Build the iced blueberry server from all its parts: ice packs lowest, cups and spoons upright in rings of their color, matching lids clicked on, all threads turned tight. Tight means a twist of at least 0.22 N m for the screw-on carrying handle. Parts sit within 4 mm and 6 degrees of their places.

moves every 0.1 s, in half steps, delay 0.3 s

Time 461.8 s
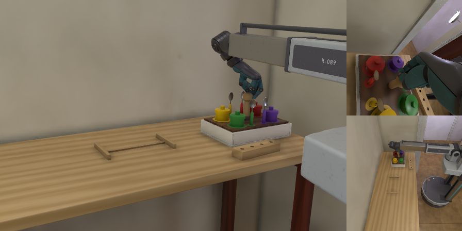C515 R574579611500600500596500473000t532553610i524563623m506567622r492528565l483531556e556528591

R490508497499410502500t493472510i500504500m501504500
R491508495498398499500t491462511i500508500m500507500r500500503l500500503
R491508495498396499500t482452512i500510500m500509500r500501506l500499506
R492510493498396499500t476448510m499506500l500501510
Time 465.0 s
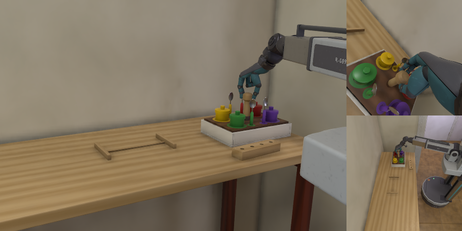C515 R572579610499600500430500571027t508525621i526567623m506569623r492529571l484530561e600529569

R502498501500554500500
R500500500500552500500t519541479i495476492r500500496l500501499
R497498498500534500500t520540479i496474492m500481492l500501499
R495498497500514500500
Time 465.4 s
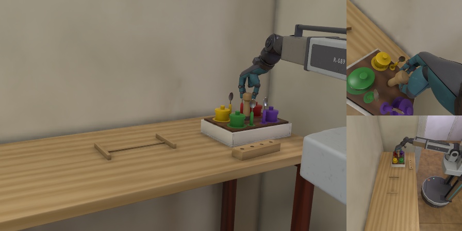C515 R573579611500600500456500590026t507526621i524568623m505566622r492528567l483531558e596529564

Ri496473491m500486494r500501498
Rt521540478r500501498
Rt516531487i496480494m499489495
R491498495498502499500t506511498i497493499m500497499r500499500
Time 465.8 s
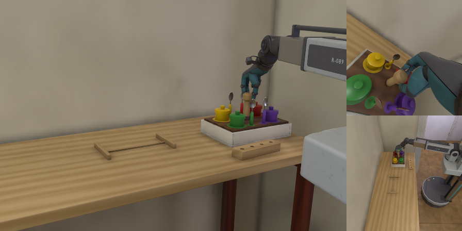C515 R574579611500600501465499594024t508527621i525568623m506563621r492529565l483531556e593529562

Rt499500500i499500500m500501500r500499501
Rt500499500i500501500m501501500
Rt501499500m501501500
Ri500501500
Rt502498499i500502499m501501499
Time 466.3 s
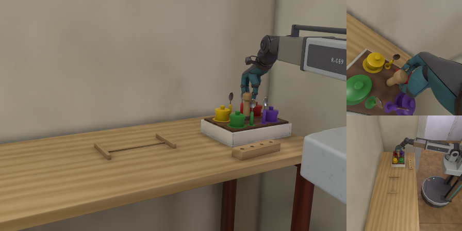C515 R573579611500600500466500594027t506525621i525570623m505565622r492528565l483531556e592529561

R497502498t505494500i499506500m501505500r500500503l500500502
R498488499t508491500i499508500m501510500l500500508
R500464500500500500500t509492501i499506500m500512500r499502507l499500506
R501448498t505497501i500502500m500507500r499502506l499500507
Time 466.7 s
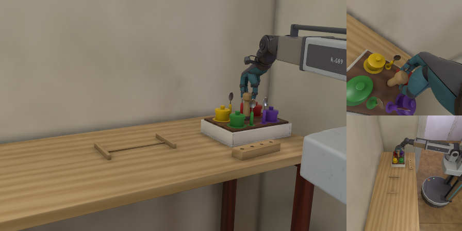C515 R572579610500600500466500594035t508522621i525573623m506570622r492528566l483531557e592529561

R502444497t501501501m500501501r499501505l500500503
R505446487r500501503l500500506
R511452469t500502500r500501503
R516460454t500496500i500505500m500504500r500501503
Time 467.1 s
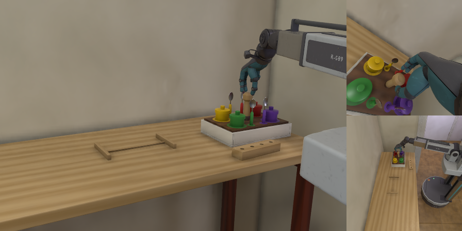C515 R572571610500600500467500594049t515515622i524578623m507580622r492530572l482531564e592520560

R520468442t500492500i500509500m500508500r500501503l500501502
R520472438t500489500i500511500m500511500l500501502
R521472436t500488500i500511499m500512500
R520474438t500490500i500509499m500510500
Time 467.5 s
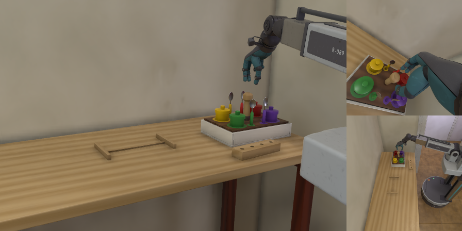C515 R575560600500600501467499594053t515514622i524582623m507582623r492531577l482531569e595513551

R517476443
R512484460
R507494483
R503498499
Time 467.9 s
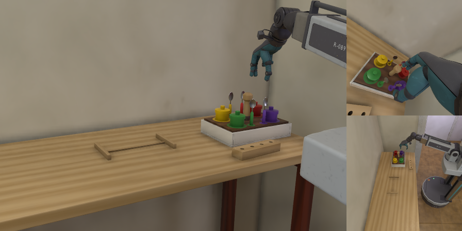C515 R580554586500600501467499594078t515501622i524594622m507595623r492531578l482532570e599509537

hold
hold
hold
hold
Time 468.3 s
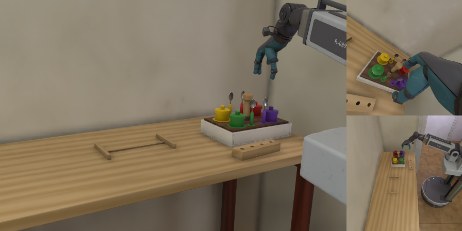C515 R581553584500600500467500594079t515500622i524595622m507595623r492531578l482532570e600508535

hold
hold
hold
hold
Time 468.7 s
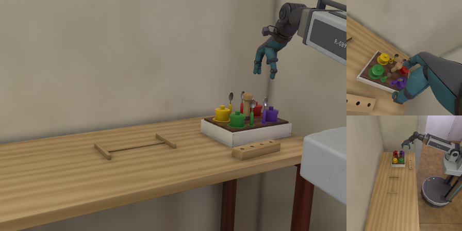C515 R580553584500600500467500594079t515500622i524595622m507595623r492531578l482532570e600508535

hold
hold
hold
hold
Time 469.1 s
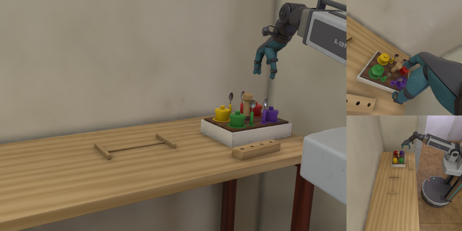C515 R580553584500600500467500594079t515500622i524595622m507595623r492531578l482532570e600508535

done
